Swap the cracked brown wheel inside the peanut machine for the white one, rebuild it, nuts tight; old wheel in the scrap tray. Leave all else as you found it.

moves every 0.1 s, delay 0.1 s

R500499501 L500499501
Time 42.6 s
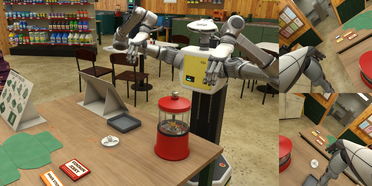C522 R496576571500600500436500423104t509490633i525612635m507613635r489613631e465564652 L575576489500600500564500577104t509510633i525388635m506387635r489387631e660582507

B500503500
B499513500
L502499501 B499526500
R505499499 B499538500
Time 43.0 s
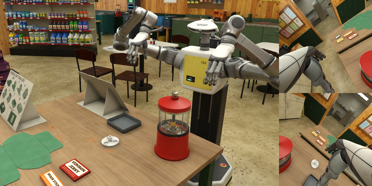C522 R498576569501600500436500423104t509490633i525612635m507613635r489613631e469564649 L578576487501600500564500577104t509510633i525388635m506387635r489387631e664582504

B498548500
B497558500
B497564500
B498567500
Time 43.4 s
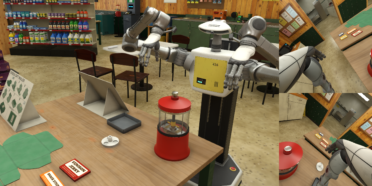C522 R518576555500600500436500423104t509490633i525612635m507613635r489613631e487564636 L597576473500600500564500577104t509510633i525388635m506387635r489387631e682582491

B498567500
B498565500
B497560500
B498553500
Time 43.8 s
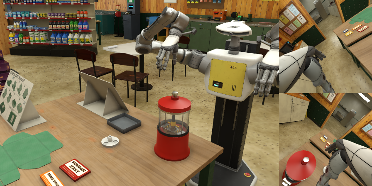C522 R539576538500600500436500423104t509490633i525612635m507613635r489613631e508564620 L618576456500600500564500577104t509510633i525388635m506387635r489387631e703582474

B498543500
B499531500
B499518500
hold
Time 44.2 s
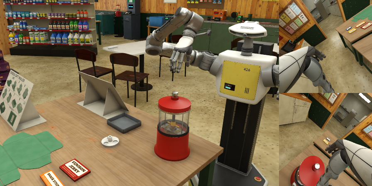C522 R550576530500600500436500423104t509490633i525612635m507613635r489613631e518564612 L630576448500600501564500577104t509510633i525388635m506387635r489387631e714582466

hold
hold
hold
hold
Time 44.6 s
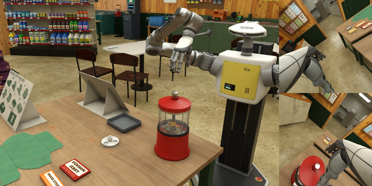C522 R550576530500600500436500423104t509490633i525612635m507613635r489613631e519564611 L629576448500600500564500577104t509510633i525388635m506387635r489387631e714582466

hold
hold
hold
hold
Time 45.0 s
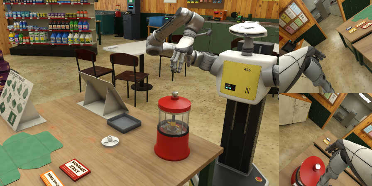C522 R550576530500600500436500423104t509490633i525612635m507613635r489613631e519564611 L629576448500600500564500577104t509510633i525388635m506387635r489387631e714582466

hold
hold
R501495501e500497499 L501495501e498497499
R500487501e500489499 L500487501e498489499
R500478502e500481499 L500478502e497481499
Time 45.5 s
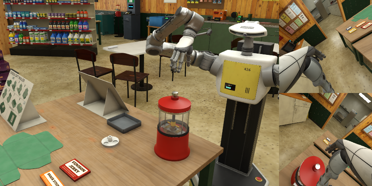C522 R550574530500600500436500423104t509490633i525612635m507613635r489613631e519562611 L629574448500600500564500577104t509510633i525388635m506387635r489387631e714580466

R501473502e500477498 L501473502e497476500
R501471502e501475498 L501470502e496475500
R500474501e501477498 L500473501e497476500
R500478501e500480499 L500477501e497479499
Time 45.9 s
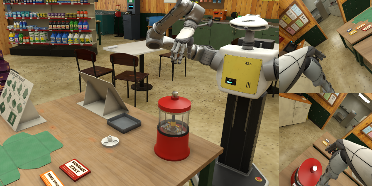C522 R550563530500600500436500423104t509490633i525612635m507613635r489613631e519551611 L629563448500600500564500577104t509510633i525388635m506387635r489387631e714569466

R500483501e499483499 L500483501e500483499
Re498489500 L501491502e501490499
R501497502 L501497502
hold
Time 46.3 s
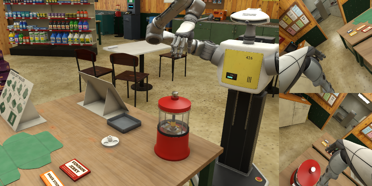C522 R550558530500600500436500423104t509490633i525612635m507613635r489613631e519546611 L629559448500600500564500577104t509510633i525388635m506387635r489387631e715564466

R500499501
hold
hold
Lr500501500
Lr499519501
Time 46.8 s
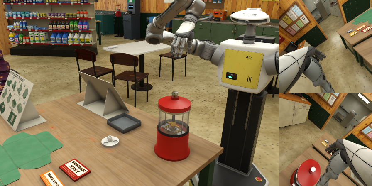C522 R550558530500600500436500423104t509490633i525612635m507613635r489613631e519546611 L629559448500600500564500577104t509510633i525388635m506387635r489387631e714564466

Lr499551488
Li501500500r500566456
Lr501548446
Lr502519458
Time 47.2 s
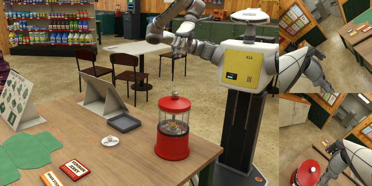C522 R550558530500600500436500423104t509490633i525612635m507613635r489613631e519546611 L629559448500600500564500577104t509510633i526388635m506387635r488455593e714564466

hold
Lr501501493
Lr500499495
Ri499500500m500495500r500499500
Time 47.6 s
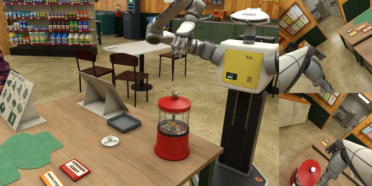C522 R550558530500600500436500423104t509490633i525612635m507613635r489613631e519546611 L629559448500600500564500577104t509510633i526388635m506387635r490458573e714564466

Ri496500500m499469495r499481501
Ri494500500m499443473r499449488
Ri493500499m500444454r500434456
Rm501468453r501453446
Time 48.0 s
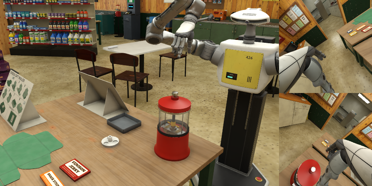C522 R550558530500600500436500423078t509490633i519610635m505557610r488561617e519546611 L629559448500600500564500577104t509510633i526388635m506387635r489457571e714564466

Ri497502499m501490476r502482458
Rm501497492
Rm500499495r501499493
R500500502500501500500t501503501i500499500m500500495r500500495 L500500501t500497501i500502501m500501500
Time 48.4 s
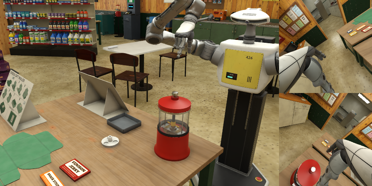C522 R550558530500600500436500423072t509490633i516611635m507546583r490543575e519546611 L629559448500600500564500577104t509510633i526388635m506387635r489457571e714564466

R499506501500506500500t501507501i500495501e501497500 L500509502t501493501i500505501m500505500e505500502
R497512500500512500500t502510501i500492501e503492502 L499520503500499500500t502490501i500509501m500508500e513501503
R496517500500517500500t502511500i500493499e504487503 L499533504500498500500t502489500i500509500m500510500e515509502
R496519500500519500500t502509499e506483502 L498544505500497500500t501491499m500511500
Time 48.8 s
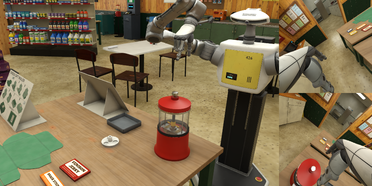C522 R549563530501600500426501433057t510500634i516600638m507547580r489543572e520543612 L629566449500600500563500578087t510500634i526399638m506395635r489457571e719565467

R495520499500520501500t502509500e507482500 L497551505500497500500t501491500m500511500
R495521499500520501500t502509500i500497499e509481498 L497553506500497500500t501491500i500502498m500511500
R495520499499520500500t502510500i500493500e509482496 L497553506500497501500t501495500i500506499m500511500
R495520500499520500500t502511500i500490500e510483493 L497554506500497501500t501497500i500509500m500505500
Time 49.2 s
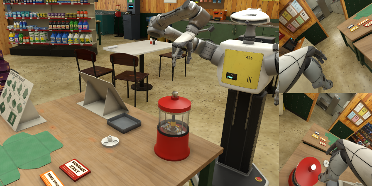C522 R547572529500600500410500457043t512512634i516595635m507547580r489543572e523535612 L627588450500600500559500581067t512489634i525403635m506409635r489457571e723576467

R495520500500519500500t502509500i500489500e511484491 L497553506500497500500t501497500i500506500m500504500
R495520500500519501500t501502500i500489500e512484488 L497553506500497500500t501496500i500505500
R494519499500520501500t500501500i500495500e513484487 L496553506500497500500i500505500
R495519499500520500500i500496500e514485485 L497553505500496500500t500493500m500504500r500500499
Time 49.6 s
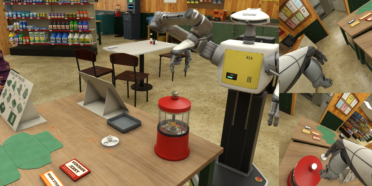C522 R544581528500600500401500484030t513518634i516582635m507547580r489543572e528528608 L626610452500600500555500583058t513486634i526411635m506413635r489457571e726587468

R495520500500520500500e512490484 L496554506500497500500t500501500i500501500m501500500r500499500
R495520500500519500500t501502500e511493482 L497553506499497500500t500501500i500501500r500499500e496539505
R494522500500519500500t500506499i500493499m500500499r500501499e510496481 L497550506499497500500r500500501
R495524500500519500500t500499500i499500500m500500501r500501500e507503479 L497546505500497500500
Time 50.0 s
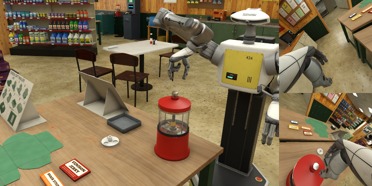C522 R542590527500600500401500512026t514521634i517580635m507547580r489543571e533524602 L625632454500600500551500586056t513485634i526413635m507413635r489456571e725602470

R496524500500514500500t500500501i500501500m500500501 L497536504500498500500
R498521501500508500500t500499501m500500501 L498525504
R499513502i500501500 L499512503499499500500
hold
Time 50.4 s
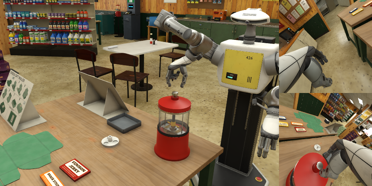C522 R541598527500600500403500526027t514521634i517581635m507547581r489544571e533527597 L624644455500600500550500587056t513485634i526413635m507413635r489457572e725609472

hold
hold
hold
hold
hold
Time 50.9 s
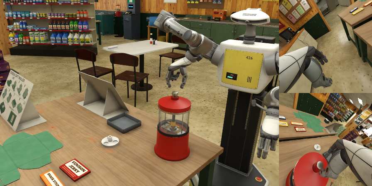C522 R541598527500600500403500526026t514521634i516581635m507547581r489544571e533528597 L624644455500600500549500587056t513485634i526413635m507413635r489457572e724609472

R500499502 L500498502
R500499503 L501497502
hold
hold
hold
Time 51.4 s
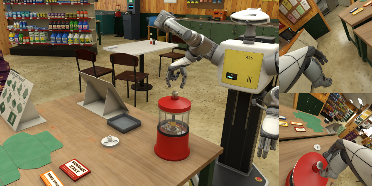C522 R541598527500600500403500526026t514521634i516581635m507547581r489544571e532527598 L624644455500600499549500587056t513485634i526413635m507413635r489457572e725609472

R500500501500522500500e518488482
R500500502500544500500e532479469
R501497500500555501500e534484465 L500499501
R501497500500556501500e522499470
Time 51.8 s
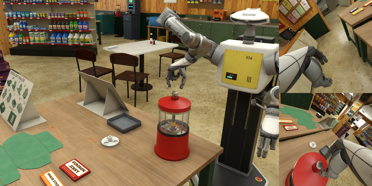C522 R541599528500600500420500560026t514521634i516581635m507547581r489544571e542521589 L624644455500600499549500587056t513485634i526413635m507413635r489457572e724609472

R499498501500556500500
R498500502500555500500
R499501503500555500500e492521489
R500500502500555500500
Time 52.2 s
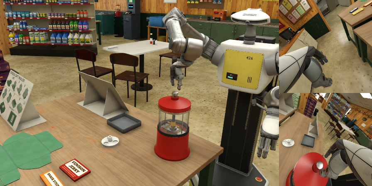C522 R541598527500600500477500597026t514521634i516581635m507547581r489544571e543525583 L624644455500600500549500587056t513485634i526413635m507413635r489457572e724609472

R500499502500555499500
R500499502499556499500
R499500502499556499500
R499500503499556499500
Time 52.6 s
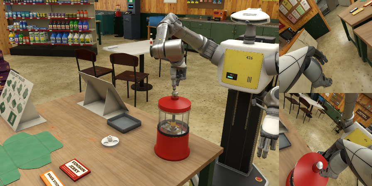C522 R541598527499600500560500580026t514521634i516581635m507547581r489544571e535532588 L624644455500600500549500587056t513485634i526413635m507413635r489457572e724609472

R500499503499555499500
R500499503499555499500
R500499502499556499500
R500499502499556499500e484497550
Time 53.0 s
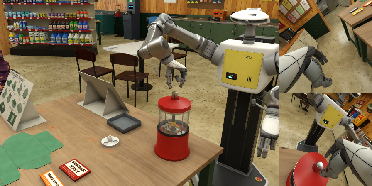C522 R541598527499600501599501514026t514521634i516581635m507547581r489544571e527531604 L624644455500600500549500587056t513485634i526413635m507413635r489457572e725609472

R500498502499556499500
R500498502498555499500e492495551
R501498502498556500500e497492547
R501499502498552500500e500494539
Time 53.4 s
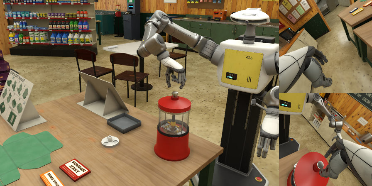C522 R541599527500600501580501440026t514521634i516581635m507547581r489544571e525528625 L624644455500600500549500587056t513485634i526413635m507413635r489457572e724609472

R502505501498534500500
R502512500
R501517499
R500517500
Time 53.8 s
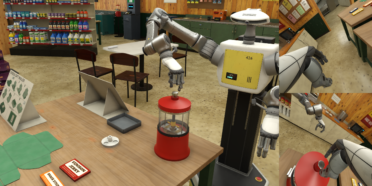C522 R541601528500600500550500414026t514521634i516581635m507547581r489544571e525527630 L624643455500600499549500587056t513485634i526413635m507413635r489457572e724609472

R500513502
R501508503
R502503502
hold
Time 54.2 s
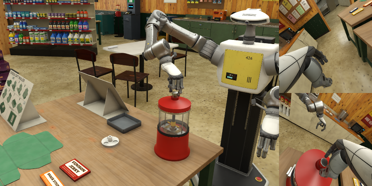C522 R541607528500600500551500414026t514521634i516581635m507547581r489544571e523530629 L623644455500600499549500587056t513485634i526413635m507413635r489457572e724609472

R501500500
hold
R500499501
hold
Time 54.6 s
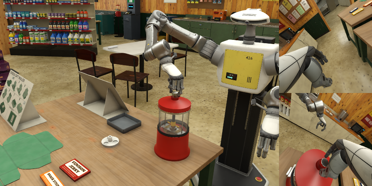C522 R541607527500600500551500414026t514521634i516581635m507547581r489544571e523530629 L624644455500600500549500587056t513485634i526413635m507413635r489457572e724609472

R501498501 L501499501
hold
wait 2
Rt501504500i500497500
Rt501506500i500493500
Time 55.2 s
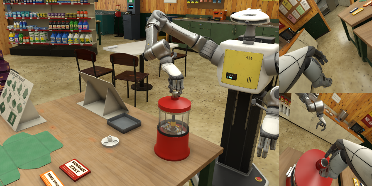C522 R541607527500600500551500414025t514522634i516580635m507547581r489544571e523530629 L624644455500600500549500587056t513485634i526413635m507413635r489457572e724609472

Rt501506500i500490500
Rt501505500i500495500
Rt501505500i500495500
Rt500502499i500498499
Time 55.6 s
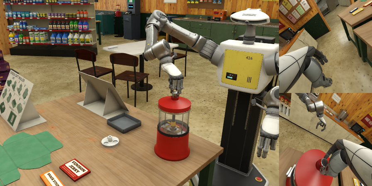C522 R541607527500600500551500414015t515528635i516573636m507547580r489544571e523530629 L624644455500600500549500587056t513485634i526413635m507413635r489457572e724609472

Rt500507498i501491498m500500498r500500498
Rt501513496i502485496m500500496r500500497
Rt501516495i502483495r500500497
Rt501516495i502483495m500500496r500500497
R501499502500489500500t501516496m500500497r500500497
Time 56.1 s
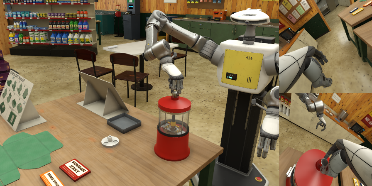C522 R541607527500600500551500414013t515530634i516571635m507547576r489544568e523530629 L624644455500600500549500587056t513485634i526413635m507413635r489457572e724609472

R501499502500468500500t501516496m500500497r500500497
R500499501500451500500t501516496m500500497r500500497
R500499501500445499500t501516496m500500497r500501497
R501499501501445500500t501515496m500500497r500501497
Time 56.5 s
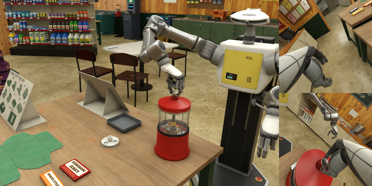C522 R541607527500600499590499456013t515530634i516572635m507547572r489544564e520539619 L624644455500600499549500587056t513485634i526413635m507413635r489457572e724609472

R501499501501445500500t501515496m500500497r500501497
R501499501501445501500t501515496m500500497
R501499502501445501500t501515496m500501498r500501498e517507446
R501499502501444501500t501515496m500501498
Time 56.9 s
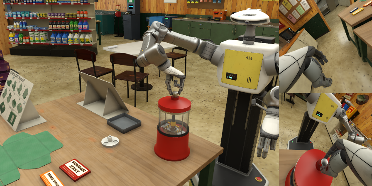C522 R541607527501600499595500532013t515530634i516571635m507547569r489545561e524544599 L624644455500600499549500587056t513485634i526413635m507413635r489457572e724609472

R501498501501444501500t501516496m500502499
R501498502501445502500t501516495
R501499502501445502500t501516495e527484467
R500498501501445502500t501516495e530474474
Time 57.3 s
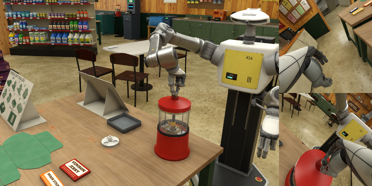C522 R541607527501600499544500590014t515529634i516571635m507549568r489546560e532542585 L624644455500600500549500587056t513485634i526413635m507413635r489457572e725609472

R500498501501445502500t501517496e529470482
R500498502500444502500t500516496
R500498502500444502500t500516496
R500498502500444501500t500516495e508479507
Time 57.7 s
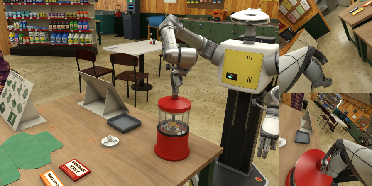C522 R541607527501600500468500595014t515529634i516571635m507549568r489546560e539531583 L624644455500600500549500587056t513485634i526413635m507413635r489457572e725609472

R500498501500445501500t500517495
R500498501500445501500t500517495
R500498502499444501500t500516496
R500498502499444501500t500516496
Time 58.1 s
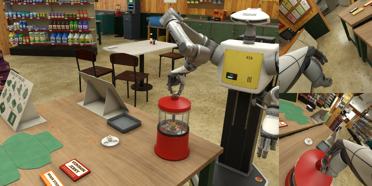C522 R541607527500600501410500544014t515530634i516571635m507549568r489546560e539524591 L624644455500600500549500587056t513485634i526413635m507413635r489457572e725609472

R500498502499445500500t500516496 L499499502500500500500
R500498501499445500500t500516495
R500498501499444500500t500516495 L500499501
R500498502499444500500t500516495
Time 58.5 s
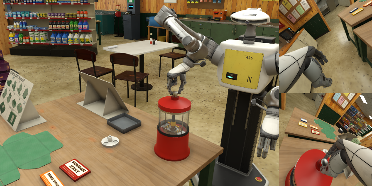C522 R541607527500600501405500468014t515529634i516571635m507549568r489546560e531523608 L624644455500600500549500587056t513485634i526413635m507413635r489457572e724609472

R500498502499444499500t500516496
R500498502498446499500t500516496e479521550
R501499502498447499500t500516496
R501498502498456499500t500516496
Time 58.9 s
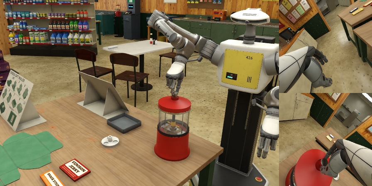C522 R541607527499600501446501416014t515530634i516571635m507549568r489546560e524528623 L624644455500600500549500587056t513485634i526413635m507413635r489457572e725609472

R500498501498475499500t499516496i503483495
Rt499515496
R500498501499499499500t500516496
Rt499516495
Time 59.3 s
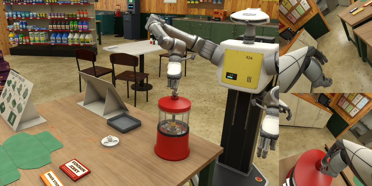C522 R541607527499600500475500403014t515530634i517571635m507549568r489546560e521535632 L624644455500600500549500587056t513485634i526413635m507413635r489457572e725609472

Rt499516495
Rt499516495
Rt499516496
Rt499516496
Rt499510498i501490498
R501499501500502500500t500502500i500498500
R501499502500511500500t500499500i500501500
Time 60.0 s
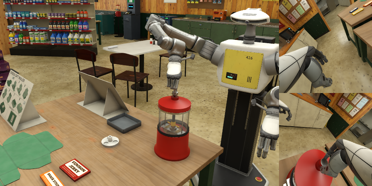C522 R541607527500600500474500403015t515529634i517571635m507549568r489546560e521535632 L624644455500600500549500587056t513485634i526413635m507413635r489457572e725609472

R501499502500529500500
R501499501500545500500t500499499i500500499e517474465
R501498500500553501500i500500499
R501498500500555501500t499496500i500503500
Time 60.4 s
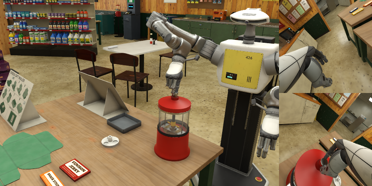C522 R541607527501600500442501419017t515528634i517573635m507549568r489546560e524529626 L623644455500600500549500587056t513485634i526413635m507413635r489457572e724609472

R501499500501555501500i500504500e524485443
R501499501501555501500m500499502r500499502
R501499501501555502500i500502500m500498507r500499506
R501499501501555501500t500499500m500498508r500499506
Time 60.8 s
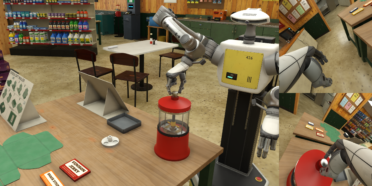C522 R541607527501600499400501492022t514524634i516577635m507548569r489545561e534522601 L624644455500600500549500587056t513485634i526413635m507413635r489457572e724609472

R501500502501556500500m500499508r500499506e517510456
R500500502501555500500m500500506r500499505
R500500502501555500500r500499504e511516467
R500501502501555500500r500499503e511512472
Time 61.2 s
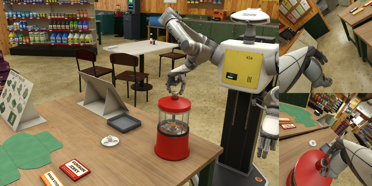C522 R541606527500600499424500565022t514524634i517578635m507547579r489544569e540526587 L624644455500600500549500587056t513485634i526413635m507413635r489457572e724609472

R501500502501555500500
R501499501500555500500e499518485
R500500502500555499500
R499501502499555499500
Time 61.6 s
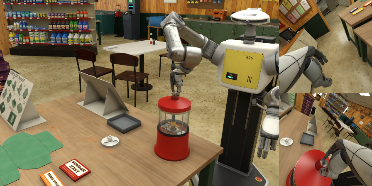C522 R541606527499600500491500600023t514524634i517578635m507547580r489543571e540532581 L624644455500600500549500587056t513485634i526413635m507413635r489457572e725609472

R500501502499555499500e484518508
R500500502499555499500
R501499502499555499500
R500499502499556499500
